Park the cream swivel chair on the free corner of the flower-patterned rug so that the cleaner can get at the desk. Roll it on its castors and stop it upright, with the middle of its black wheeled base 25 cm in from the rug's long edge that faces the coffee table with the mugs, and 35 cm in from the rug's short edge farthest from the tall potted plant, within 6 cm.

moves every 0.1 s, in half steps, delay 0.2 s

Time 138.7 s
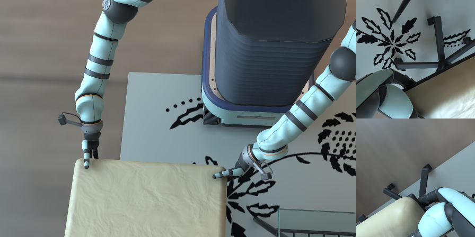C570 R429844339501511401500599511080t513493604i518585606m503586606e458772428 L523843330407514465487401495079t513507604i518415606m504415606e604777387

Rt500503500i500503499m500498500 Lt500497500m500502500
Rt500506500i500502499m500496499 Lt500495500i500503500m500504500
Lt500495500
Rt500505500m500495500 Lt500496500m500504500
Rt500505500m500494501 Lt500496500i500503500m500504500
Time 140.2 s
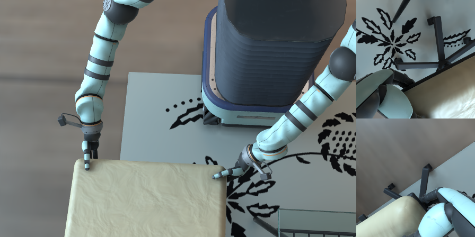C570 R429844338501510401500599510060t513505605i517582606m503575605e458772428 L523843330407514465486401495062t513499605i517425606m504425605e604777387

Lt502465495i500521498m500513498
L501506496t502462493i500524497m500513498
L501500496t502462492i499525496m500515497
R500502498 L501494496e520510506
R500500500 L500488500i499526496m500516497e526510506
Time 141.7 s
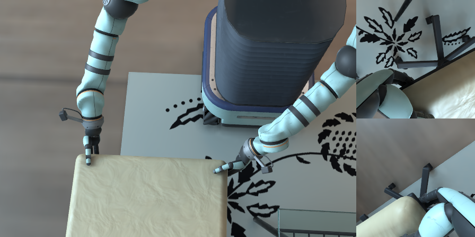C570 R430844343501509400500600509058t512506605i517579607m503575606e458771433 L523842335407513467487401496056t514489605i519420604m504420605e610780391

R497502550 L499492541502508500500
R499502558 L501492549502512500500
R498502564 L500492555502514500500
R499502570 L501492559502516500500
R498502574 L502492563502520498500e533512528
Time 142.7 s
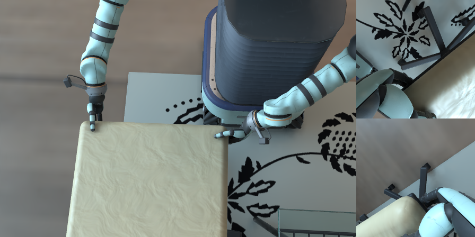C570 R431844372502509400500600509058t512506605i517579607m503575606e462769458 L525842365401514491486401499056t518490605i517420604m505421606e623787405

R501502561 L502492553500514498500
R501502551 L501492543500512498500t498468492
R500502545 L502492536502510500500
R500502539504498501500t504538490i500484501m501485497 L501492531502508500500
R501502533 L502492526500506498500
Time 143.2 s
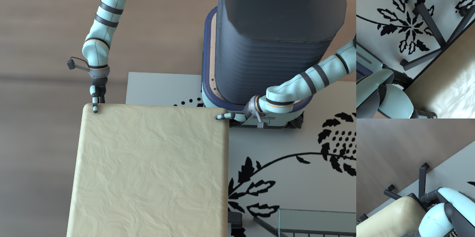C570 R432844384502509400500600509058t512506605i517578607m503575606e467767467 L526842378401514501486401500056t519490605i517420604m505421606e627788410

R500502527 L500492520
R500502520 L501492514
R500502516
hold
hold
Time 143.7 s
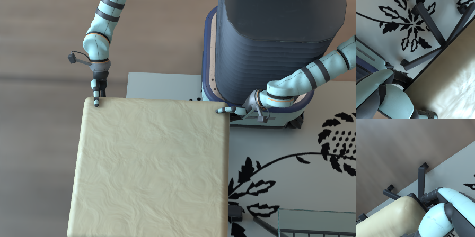C570 R433844388503510401500600510058t513506605i517578607m504575606e468767469 L527842381401514502486401501056t520490605i517420604m505421606e628788413

R499502506 L501496504t498483498i500516501m499511500
R502502500 L500502502t500501500i500500501m500501500
R502502500502500502500 L500508500502504498500i500499500m500499500e503500493
L501510496t499501500i500498500m500498500
L501510496t499500500i500498500m500497500
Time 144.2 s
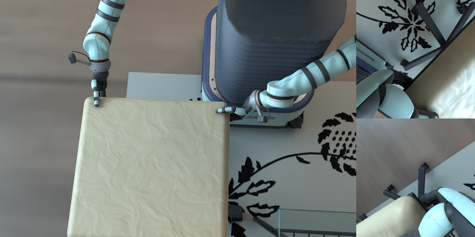C570 R433844388503509400500600509058t513506605i518578607m504575605e468767469 L527842381401514503486401501061t521493605i518419605m505421606e628788411

R500502500 L502506498t499500500i500497500m500496500
R498502498 L510504498t497507499i500494500m500492500
R495502497 L519504494500498500500t493515499i500495500m499493500
R490502492 L535502484500494500500t491515497i500495499
R485502487502498502500 L547502471500492500500t494508499i500499500m499498499
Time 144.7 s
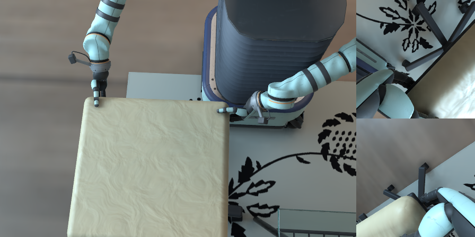C570 R433844388503510401500600510058t513506605i517577607m504574605e467767468 L529843381401514503486401501076t518502605i518412605m505413606e629788410

R482502484502496502500 L547500453500492500500t498499500i500502500
R479502480 L542500433500492500500i500502501
R479502480502498500500 L532500425500492502500m500501500
R481502480502496500500 L525500421500490502500m500503500e510488463
R481502480 L517498418500490500500
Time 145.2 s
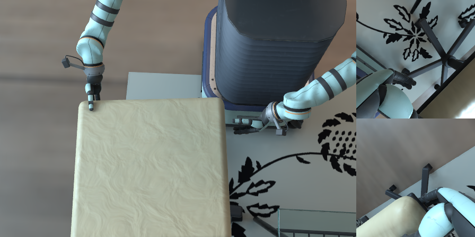C570 R428844384505509401499600509058t512506605i518577607m504574605e464768463 L540842366401514496486401499080t513508604i518413605m504411605e636786405

R481502478504498501500i499486501m500486498 L508500418500490500500
R483502477504498501500 L504502417500490500500
R483502479502498500500 L500502416500490498500
R483502479502498500500 L497502421500490498500
R485502479502498502500 L493504430500492500500
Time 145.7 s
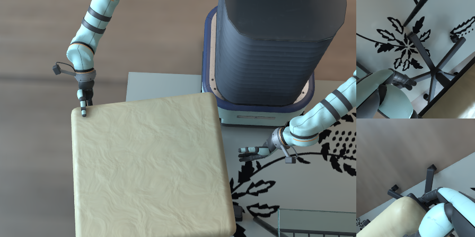C570 R423844379509510401499600510058t511506604i518577607m503574605e461768456 L542841343402514486486401498080t513507604i518414605m504414605e631782392

R490502482 L491504443500492500500
R493502485504500499500 L492506455
R495502489 L495506466500496500500
R496502491t507539490i498486501 L497506478
R499502494502500502500
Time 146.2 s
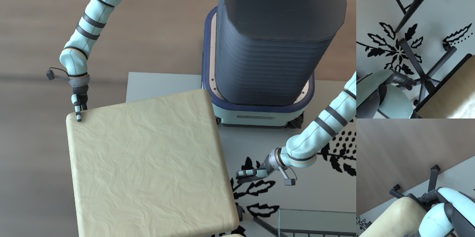C570 R419844376511510401499600510058t511506604i518578607m503574605e459769451 L539841329403514481486401497080t513507604i518414605m504414605e622779384

R501502496
hold
hold
L481510490
L462512484
L450514478500498498500
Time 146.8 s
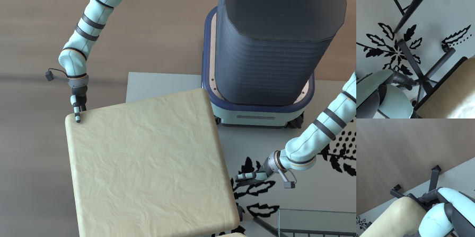C570 R419844375511510401498600510058t512506604i518578607m503574605e459769450 L538842328403514480486401497080t513507604i518414605m504414605e619778383

L446516477
L457516483
L473514488
L485512489
L494510491
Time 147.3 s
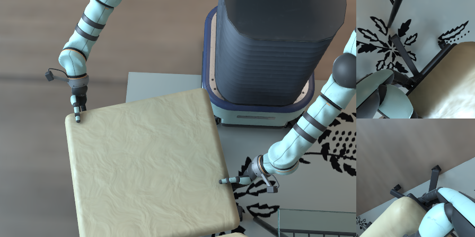C570 R419844375511510401498600510058t512506604i518578607m503574605e459769451 L526843325403514480486401497080t513507604i518414605m504414605e600770379

hold
Rt507539491m501486499 Lt500495500i500502500m500503500
Lt500493500i500504500m500505500
Li500504500m500505500
Ri497486501 Lt500494500i500504500m500505500
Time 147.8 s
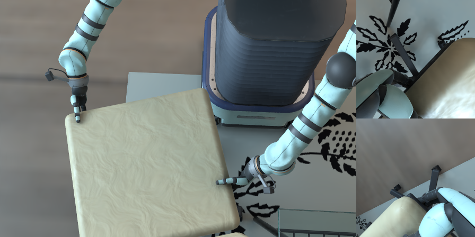C570 R419844375511510401498600510058t512506604i518578607m503575605e459769451 L525843325403515480486401498077t513505604i518416606m504415605e599769378

Lt499493500i500504500m500505500
Lt499493500i500504500m500505500
Lt500498500i500504500m500505500
Li500504500m500505500
Li500504500m500505500
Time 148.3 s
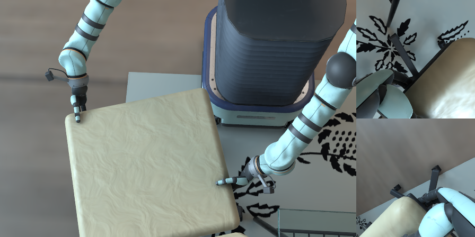C570 R419844375511510401498600510058t512506605i517578607m503575606e459769451 L525843325403515480486401498062t513498604i517422606m504423605e599769378

Li500504500m500505500
Rt508539490i498487501 Lt500492501m500502500
Lt501477499i500511500m500506499
Lt502463494i500520498m500510498
Lt502460491i500523497m500513498
L498510492t503460491i499524497m500514498
L498504490
L498496492
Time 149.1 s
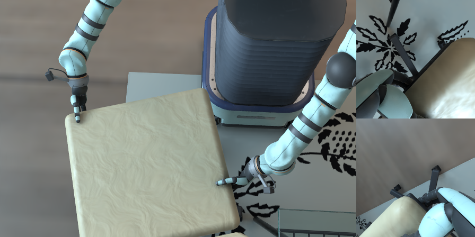C570 R419844375511510401498599510058t512506605i517578607m503575606e459769451 L525843325403514479486401498056t513496604i518427605m504426605e599769379

R500506500 L497490495t503462491m500515497e541516501
R499508504 L496488499e539512500
R500508508 L494490501e530510504
R499506513 L495492503
R498506517 L493492506
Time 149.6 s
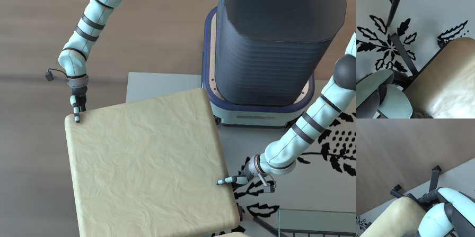C570 R419844375511510401498599510058t513505605i517577607m504574606e459769450 L525842326403514479486401497056t513490605i518420604m504421605e606773379

R497506521 L494494510502502498500
R496506528 L493494516502504500500
R495506534 L493492522
R494506538 L489492525502504498500
R492506537 L490492527502504498500
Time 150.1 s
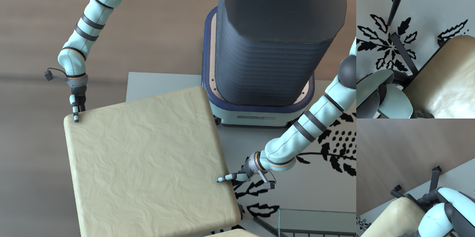C570 R418844377511510401498600510057t514505605i516577607m504574606e459768452 L525841329403513480487401498056t515489605i518419604m505420605e610775381

R492506537 L493482532502506500500
R492506539t505540490 L496482538502508500500
R494506544 L495484544500508500500
R493506551 L495484550500508500500
R494506548 L497484550502508498500
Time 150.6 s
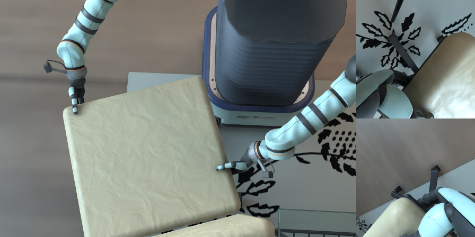C570 R417844384511510401498600510057t513505605i516576607m503574606e459768455 L525841339402514485486401498057t515487605i517417603m505418605e617779386

R495506544504504499500 L497484544502508498500
R496506538 L497484533500508500500
R498506535 L496484530
R499506531 L497484523
R498506529 L496484517502504498500
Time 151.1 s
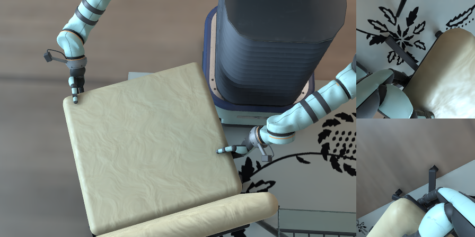C570 R416844392510510401498599510057t512505605i516576607m503574606e460766459 L526841351401513490487401499057t516486604i516416603m505418605e622782392

R499506523 L497486513
R498506521 L496486511500504498500
hold
hold
hold
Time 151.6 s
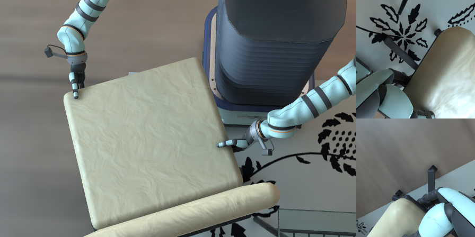C570 R416844395510510401498599510057t512505605i516576607m503574606e461766461 L526841354401513491487401499057t517486605i517416603m505418605e623783393

R499502515 L497488505
R500500516502500500500 L498492509
R500500516t505540490i500489501 L501492512
R502500518 L501492514502504498500e509502502
R502500518 L503492516e511502504
R502500516 L504492518e511506512
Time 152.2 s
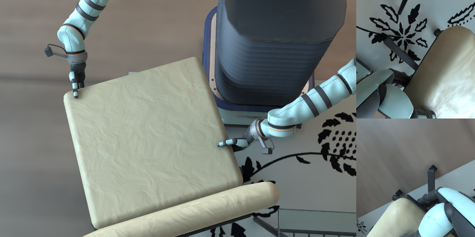C570 R417844395510510401498600510057t513506605i517577607m503575606e461766462 L527841355401513491487401500057t518487605i518417603m506418606e624783394

R502500516 L505492521502504498500e514508515
R502500516 L506492525e514508517
R500500516 L507492531502506498500e516508519
R498500517 L508492535502508498500e517508521
R498500519 L507492541502508498500e517510523
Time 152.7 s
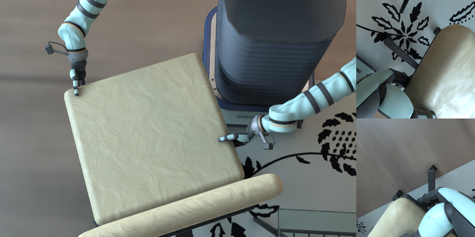C570 R417844397510510401498600510058t513506605i517578607m504575606e461765463 L528841360401513493487401500057t519487605i517417603m505418606e627784396

R498498519 L507492548502510498500e518510525
R496498519 L508492556502512498500e521510528
R496498519502500500500 L508492564502512498500e521508532
R498498521t506537490i499487501m500484497 L509494568502514498500e522508534
R503500524 L510494565502514498500e521508532
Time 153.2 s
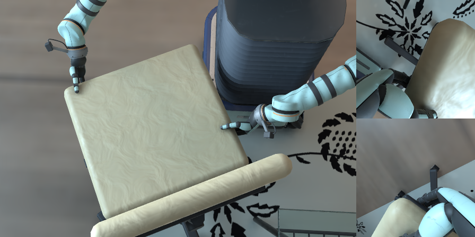C570 R416844400511510401498600510058t512507605i517579607m503576606e461765463 L530841371401513500487401501056t521487605i517418604m505419606e632785402

R508500525 L513494559502512498500e521508530
R510500525502500498500 L513494550e519506531
R509500521 L513494540
R508500519 L512494534501504496500
R508500517 L510494528
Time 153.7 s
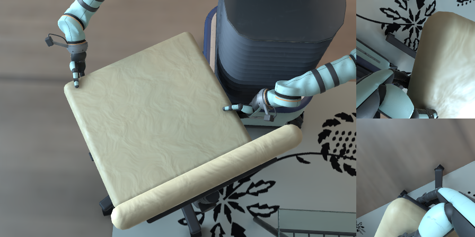C570 R417844405511510401498600510057t513507605i518579607m504576606e462764466 L532841385401513508487401502056t522487604i518418604m505419606e637787407

R508502517 L508494525
R507502515503500497500 L507494523
R507502515 L506494519
Rt503537491
hold
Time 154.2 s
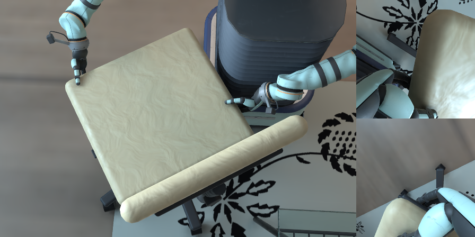C570 R418843406512510401498599510057t514507605i518578607m504576606e463764467 L534841389401513508487401502056t521487604i519418604m505419606e638787410

hold
R505502513 L505492513
R505500515 L505492515
R506500517 L506494519
R506500517 L507494521
R506500519 L505492523
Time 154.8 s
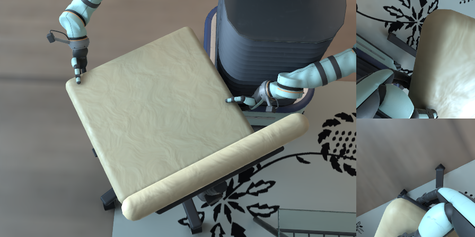C570 R418843407512510401498599510057t514507605i518578607m504576606e463764468 L534841390401513509487401503056t521487604i519418604m505419606e639787411

R504500520 L505492523
R504500518 L505492521
R506500517 L506492519
hold
R505500511
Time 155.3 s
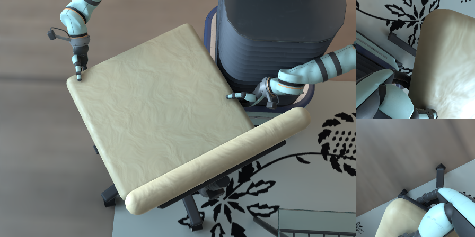C570 R418843409512510401498599510057t513507605i518578607m504576606e463763469 L535841393401513509487401503056t522487604i519418604m506418606e640787414

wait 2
R503502503502500500500t501519498i499493501m500491499 L503510505502500498500t497484497i499517501m499511499
R502506500t500499500i500499500m500499500 L502514500500500498500t500499500i500500501m500501500
R502506500i500501500m500501500 L502510500t500499500i501497500m500497500
Rt500499500i500502500m500502500 L502508498502500498500t500498500i500495499m501495500
Ri500503500m500503500 L502506498t499498500i500496499m500495500
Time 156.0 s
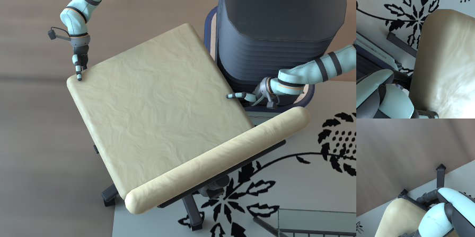C570 R418843409512510401498599510060t513505605i518579607m504576606e463764468 L535842393401512508488401504059t522492605i519419605m505421606e639787413

Rt500500499i500503500m500504500 Lt499498500i500496499m500496500
Rt500493499i500505499m500509500 Lt496506500i499496501m499494500
R500500502t500485498i500505499m500511500 L502504498t492517499i499494500
R500500510t500485498i499505498m500509499 L512504497t490519498i499497500m499496500
R498498521t499494500m500504499 L528502498t493511499m499499500
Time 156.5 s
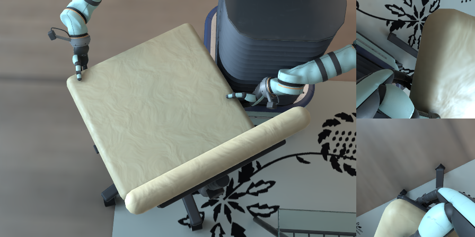C570 R419844410512511401498599511071t513500604i518584606m504583606e463764468 L535843393401513508487401503071t521496605i519412604m505413606e639787413

R495498542m500499499 L552500496t497501500i499501501
R495498562t500504502i500504499 L572500494i499502501
R497494570t500503501 L583498494i500503501e575476498
R499492568 L583496494
R499492562 L574496494
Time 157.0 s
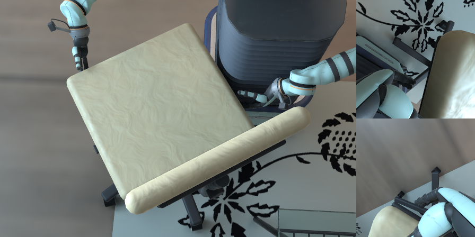C570 R418843421512511401498599511081t513491604i517586605m504587605e464762472 L548843392401514508487401503080t513509604i518411604m504411606e653783412

R502492553 L563498496i500501500m499502499
R504494538i500499500 L544500496
R503496522i500498501 L528500496m500502500
R502498508 L514502497m500501500
hold
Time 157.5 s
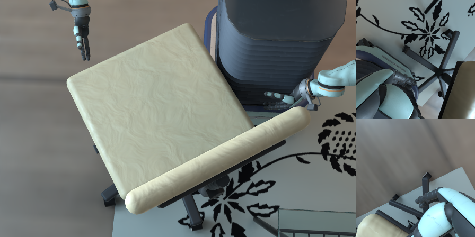C570 R418841436512511401498599511081t513492604i518587605m504587605e465760476 L565841391401513508487401503080t513508604i518414605m503413605e665777410

hold
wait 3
R503498497
hold
hold
hold
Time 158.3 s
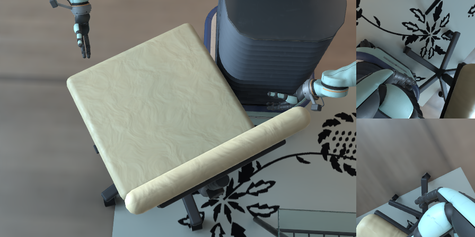C570 R418841436512511401498599511081t513492604i518586605m504587605e465759476 L566841391401513508487401503080t513508604i518414605m503414605e665777409

hold
hold
hold
hold
hold
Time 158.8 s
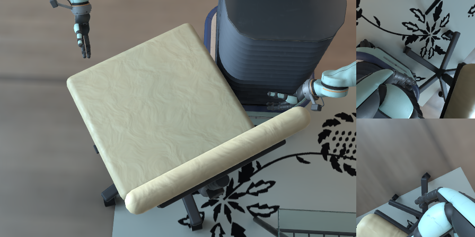C570 R418841436512511401498599511081t513492604i518586605m504587605e465759476 L566841391401513508487401503080t513508604i518414605m503414605e665777409

hold
hold
hold
hold
hold
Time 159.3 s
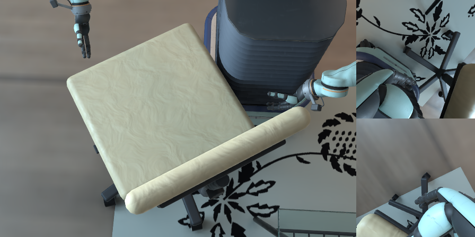C570 R418841436512511401498599511081t513492604i518586605m504587605e465759476 L566841391401513508487401503080t513508604i518414605m503414605e665777409

done
